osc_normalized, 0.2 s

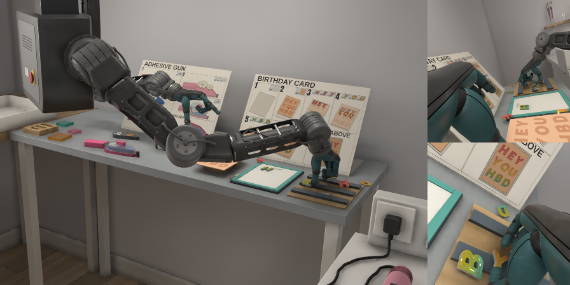R 628 -514 877, 0 0 -100, 93 36 0, 20, tips 16 23 106, 17 71 107, 6 43 74, -10 40 66. L 443 -108 997, 12 -61 -78, -68 52 -51, 72, tips 15 12 123, 15 -106 124, 6 -44 75, -10 -40 66. Base. Camera -364 -1582 1435, 48 83 -30, 87 -49 3

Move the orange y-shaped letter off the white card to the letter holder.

[-0.037, -0.017, -0.043, 0.000, 0.000, 0.000, 0.59, 0.000, 0.000, 0.000, 0.000, 0.000, 0.000, 0.000, 0.000, 0.000, 0.000, 0.000, 0.000, 0.000, 0.000, 0.000, 0.000, 0.000, 0.000, -0.50, 0.000, 0.000, 0.000, 0.000, 0.000, 0.000, 0.000, 0.000, 0.000, 0.000, 0.000, 0.000, 0.000, 0.000, 0.000]
